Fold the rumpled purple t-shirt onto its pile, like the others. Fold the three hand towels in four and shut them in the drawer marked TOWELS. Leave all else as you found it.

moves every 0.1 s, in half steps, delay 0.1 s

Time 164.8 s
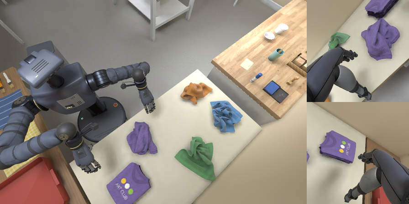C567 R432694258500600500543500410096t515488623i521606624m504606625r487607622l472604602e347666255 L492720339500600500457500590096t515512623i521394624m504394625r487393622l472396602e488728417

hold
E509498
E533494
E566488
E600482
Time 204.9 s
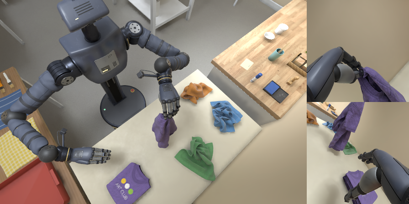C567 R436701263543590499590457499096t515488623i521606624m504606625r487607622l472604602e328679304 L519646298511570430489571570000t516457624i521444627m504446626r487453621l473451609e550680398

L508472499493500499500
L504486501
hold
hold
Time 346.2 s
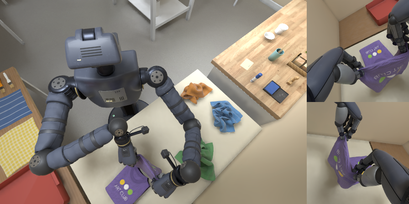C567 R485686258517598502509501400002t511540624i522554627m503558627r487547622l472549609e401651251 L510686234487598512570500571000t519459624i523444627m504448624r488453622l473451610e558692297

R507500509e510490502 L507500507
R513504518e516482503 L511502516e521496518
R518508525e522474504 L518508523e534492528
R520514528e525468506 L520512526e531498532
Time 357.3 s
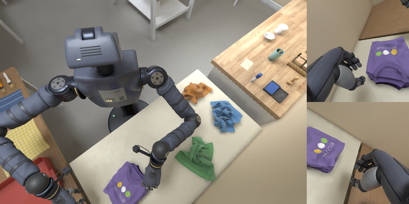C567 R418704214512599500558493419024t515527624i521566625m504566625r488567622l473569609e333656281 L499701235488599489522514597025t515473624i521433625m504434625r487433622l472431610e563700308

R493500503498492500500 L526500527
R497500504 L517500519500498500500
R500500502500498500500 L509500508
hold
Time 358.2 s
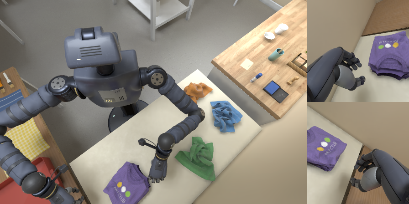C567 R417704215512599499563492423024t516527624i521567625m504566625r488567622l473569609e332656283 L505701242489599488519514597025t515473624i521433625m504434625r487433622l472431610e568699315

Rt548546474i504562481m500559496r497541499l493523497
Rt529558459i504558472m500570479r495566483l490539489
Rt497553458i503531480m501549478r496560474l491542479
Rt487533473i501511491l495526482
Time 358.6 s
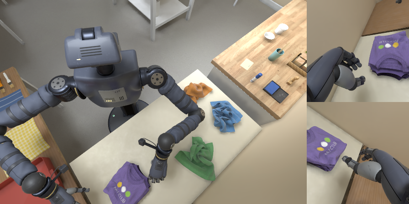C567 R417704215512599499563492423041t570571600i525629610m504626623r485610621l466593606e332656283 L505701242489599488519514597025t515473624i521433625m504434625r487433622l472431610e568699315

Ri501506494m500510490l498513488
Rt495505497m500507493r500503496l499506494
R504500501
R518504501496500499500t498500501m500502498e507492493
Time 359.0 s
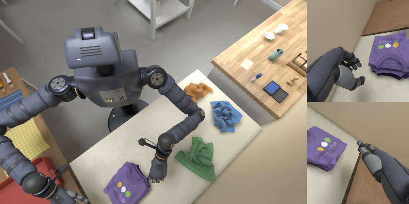C567 R417704215512599499563492423028t557604574i527643598m504652604r482644598l460621587e332656283 L505701242489599488519514597025t515473624i521433625m504434625r487433622l472431610e568699315

R536506502494500499500e513496484 Le504496501
R550510504492500497500e518506477
R558514506490500496500e523508473
R560518506490500496500
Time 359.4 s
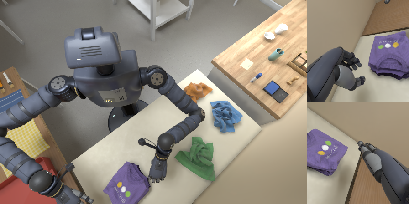C567 R424705215513599496563488423030t555604574i527644597m504653602r482645597l460623586e334656280 L505701242489599488519514597025t515473624i521433625m504434625r487433622l472431610e569698315

R562520506490500496500
R560522508488502496500
R557524510488502496500
R557528512488500496500
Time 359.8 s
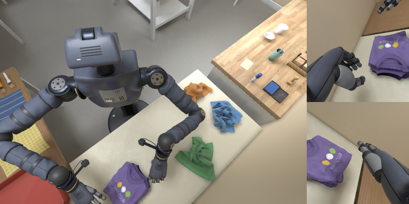C567 R437709216516598488562481424030t555604574i527644597m504653602r482645597l460623586e341659273 L505701242489599488519514597025t515473624i521433625m504434625r487433622l472431610e569698315

R555530511488500496500
R553532513489500494500
R552534515489500494500
R550536518488502496500e533540483
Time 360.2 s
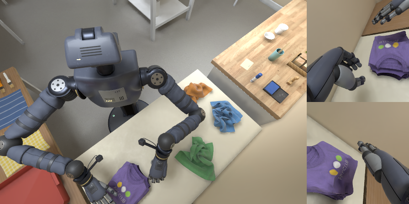C567 R449715218519596480561472426030t555604574i527644597m504653602r482645597l460623586e347667268 L505701242489599488519514597025t515473624i521433625m504434625r487433622l472431610e569698315

R547536520488502496500
R545540520489500494500
R541544519491500492500
R537548518493500493500
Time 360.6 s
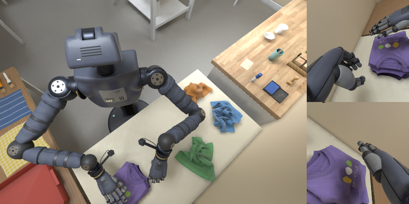C567 R460724222523593472559464428030t555604574i527644597m504654602r482645597l460623586e355677266 L505701242489599488519514597025t515473624i521433625m504434625r487433622l472431610e569698315

R535548520493500495500
R529546519493500495500
R524540516493500495500
R518532513494500497500
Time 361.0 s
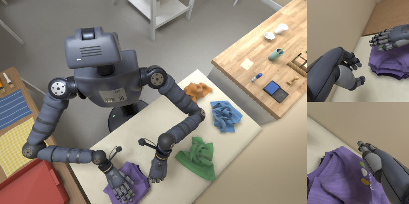C567 R467734226527591467557458430030t555604574i527644597m504654602r482645597l460623586e360689267 L505701242489599488519514597025t515473624i521433625m504434625r487433622l472431610e569698315

R513522508496500497500
hold
R500502502
hold
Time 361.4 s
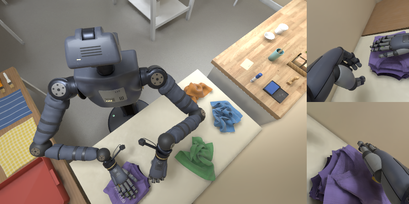C567 R470739228528589465556455431030t555604574i527644597m504654602r482645597l460623586e363695269 L505701242489599488519514597025t515473624i521433625m504434625r487433622l472431610e569698315

hold
R500500500e501492496
R502506498
R503508496
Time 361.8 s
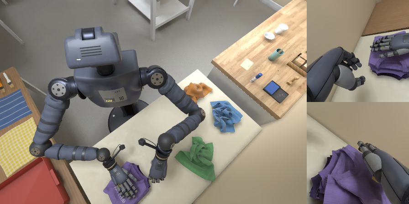C567 R470739228529589465556455431030t555604574i527644597m504653602r482645597l460623586e362694269 L505701242489599488519514597025t515473624i521433625m504434625r487433622l472431610e569698315

R503512496
R503510496
R503510496
R501510496
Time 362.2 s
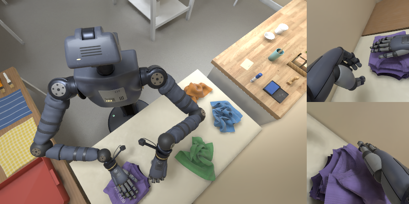C567 R471741227529589465556455431030t555604574i527644597m504654602r482645597l460623586e363695269 L505701242489599488519514597025t515473624i521433625m504434625r487433622l472431610e569698315

R500512498
R500512498
R500512498
R502510498
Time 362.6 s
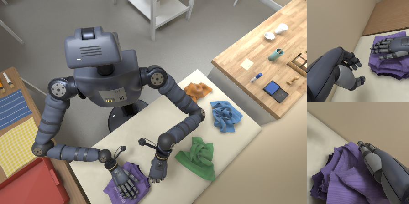C567 R471743226528589465556455431030t555604574i527644597m504654602r482645597l460623586e364696269 L505701242489599488519514597025t515473624i521433625m504434625r487433622l472431610e569698315

R502510498
R500512498
R500512498
R500510500
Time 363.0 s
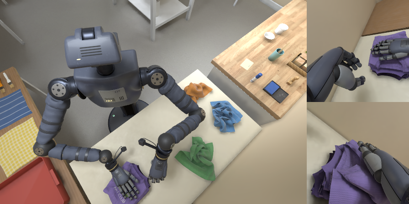C567 R471746226528589465556455431030t555604574i527644597m504654602r482645597l460623586e365698270 L505701242489599488519514597025t515473624i521433625m504434625r487433622l472431610e569698315

R500510500
R500512500
R500512500
R500510500
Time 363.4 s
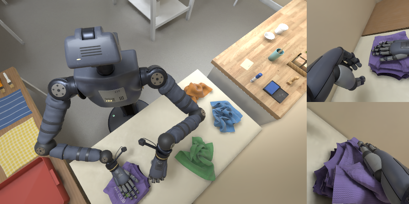C567 R471748226528589465556455431030t555604574i527644597m504654602r482645597l460623586e365699270 L505701242489599488519514597025t515473624i521433625m504434625r487433622l472431610e569698315

R500510500
R500512500
R500512500
R500512500
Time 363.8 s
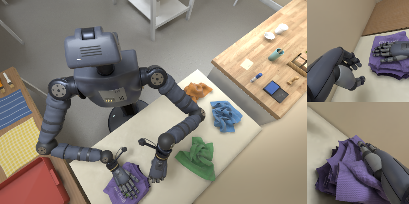C567 R471751226529589465556455431030t555604574i527644597m504654602r482645597l460623586e366701271 L505701242489599488519514597025t515473624i521433625m504434625r487433622l472431610e569698315

R500512500
R500510500e502500498
R500510502
R500500500t501500500
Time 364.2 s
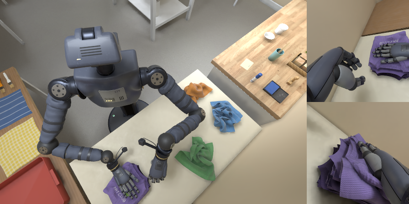C567 R471753226529589464556454431030t555604574i527644597m504654601r482645597l460623585e366701272 L505701242489599488519514597025t515473624i521433625m504434625r487433622l472431610e569698315

R500498500m500499501r500499501
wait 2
Rr500499501
Rt499501500
Ri500499501
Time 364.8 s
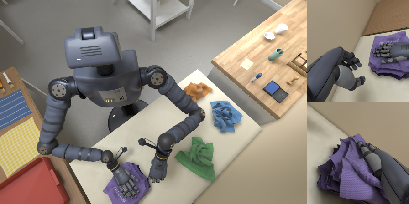C567 R471752226529589464556454431030t556604575i527644596m504653602r482645597l460623585e366701271 L505701242489599488519514597025t515473624i521433625m504434625r487433622l472431610e569698315

Rt500500499m501499501
R500496500t498501500r500500501
R500482500t499500500i500499500
R500464500
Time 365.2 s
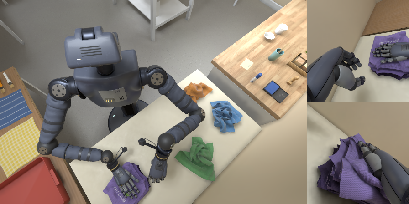C567 R471752226529589465556454431029t555604574i527643597m505653602r482645597l460623585e366701271 L505701242489599488519514597025t515473624i521433625m504434625r487433622l472431610e569698315

R500446500t501500500i500500499
R500434500i500501499m499501499
R498430500502498502500i500501500r500500499
R494432497506494503500
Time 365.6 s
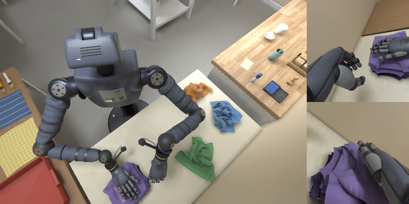C567 R471742226529589465556455431029t556604574i527643597m505653602r482645598l460623585e364696269 L505701242489599488519514597025t515473624i521433625m504434625r487433622l472431610e569698315

R485436495507494505500e481438479
R475440494507492505500e476432484
R465444492505492507500
R459448493505494505500
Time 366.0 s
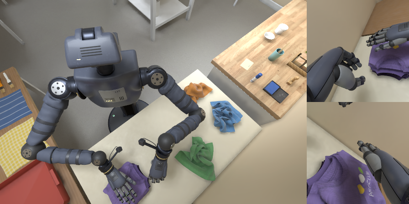C567 R468728225527591470561459432030t556604574i527643597m504654602r482645597l460623585e360684265 L505701242489599488519514597025t515473624i521433625m504434625r487433622l472431610e569698315

R453454492507494505500
R449458491507494505500
R445462491505494505500
R443466490505494505500
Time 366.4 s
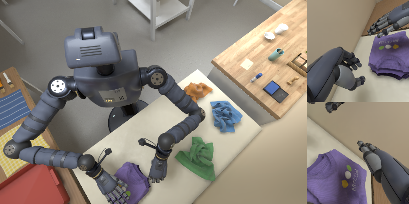C567 R458718223524594475566465433029t556604574i527643597m504654602r482645597l460623585e351671267 L505701242489599488519514597025t515473624i521433625m504434625r487433622l472431610e569698315

R441470488505494505500
R441472488505494505500e461454528
R439476490505496505500e462458530
R439478490504496503500e464464533
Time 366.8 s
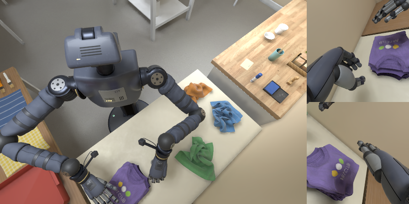C567 R444710221522596480570470435029t556604574i527643597m504654602r482645597l460623585e340659274 L505701242489599488519514597025t515473624i521433625m504434625r487433622l472431610e569698315

R443484490504496503500
R451486492504496503500
R463490494504498503500
R474494496
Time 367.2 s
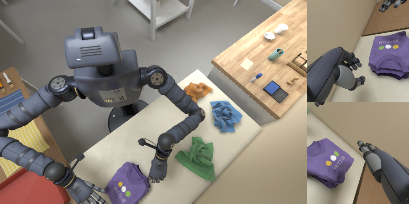C567 R433707219521596482572473437029t556604574i527643597m504654602r482645597l460623585e335656279 L505701242489599488519514597025t515473624i521433625m504434625r487433622l472431610e569698315

R488498498
R496500499
hold
hold
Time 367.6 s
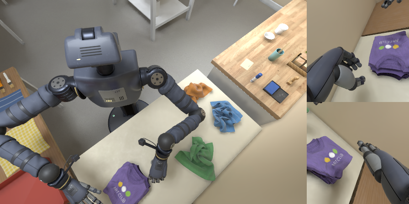C567 R430706219520597483573474437029t556604574i527643597m504654602r482645597l460623585e333655281 L505701242489599488519514597025t515473624i521433625m504434625r487433622l472431610e569698315

B500500497
B500500486
R500500500500498500500 B500500468
R496500501 L496500499 B500500452
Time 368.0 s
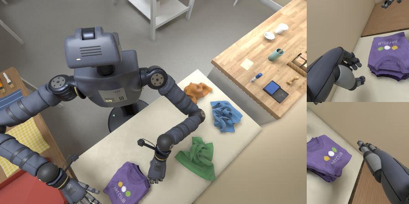C567 R426706219519597483571474435029t556604574i527643597m504654602r482645597l460623585e332655283 L502701240488599489521514597025t515473624i521433625m504434625r487433622l472431610e568698313

R494500501500500500500 B500500445
B500500450
B500500464
B500500483
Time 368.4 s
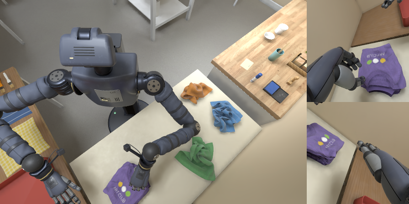C567 R404706225517597480561474425029t556604574i527643597m504654602r482645597l460623585e322655301 L482701234487599491536514592025t515473624i521433625m504434625r487433622l472431610e559698296

R508500500 L506500500 B494500497
B483500502
B471500502
B459500501
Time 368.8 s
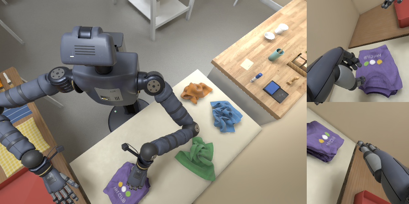C567 R403707229516597481560475424029t556604574i527643597m504654602r482645597l460623585e320655308 L481702237487599491537513592025t515473624i521433625m504434625r487433622l472431610e557698296

R498494508 L500494510 B449500501
B442500501
B438500501
B436500500
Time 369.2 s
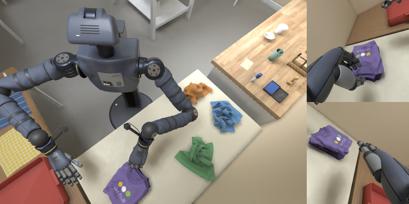C567 R403706253516597480560474424029t556604574i527643597m504654602r482645597l460623585e321655329 L482701260487599491537514592025t515473624i521433625m504434625r487433622l472431610e558698317

B437500499
B441500499
B448500499
B457500500
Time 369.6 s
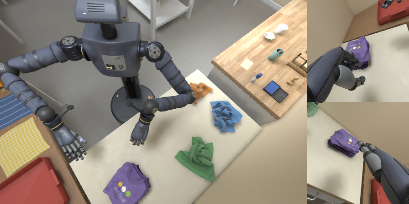C567 R404706280516597480559474424029t556604574i527643597m504654602r482645597l460623585e321655356 L482701288487599491537514592025t515473624i521433625m504434625r487433622l472431610e559698344

B467500500
B480500500
B492500500
hold
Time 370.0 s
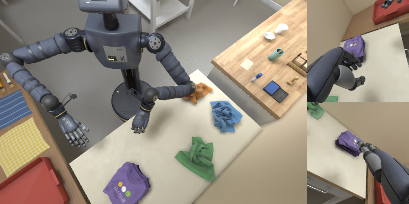C567 R404706293516597479559474424029t556604574i527643597m504654602r482645597l460623585e322655371 L483700300487599490537514592025t515473624i521433625m504434625r487433622l472431610e560698359

hold
hold
hold
hold
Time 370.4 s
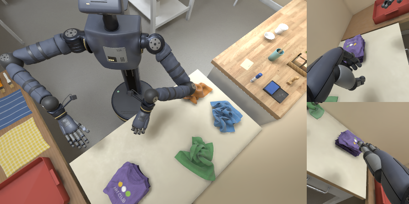C567 R404706291516597480559474424029t556604574i527643597m504654602r482645597l460623585e322655371 L483701299487599491537514592025t515473624i521433625m504434625r487433622l472431610e560698359

hold
hold
hold
Rt512490506i499495506m500497503r500499501
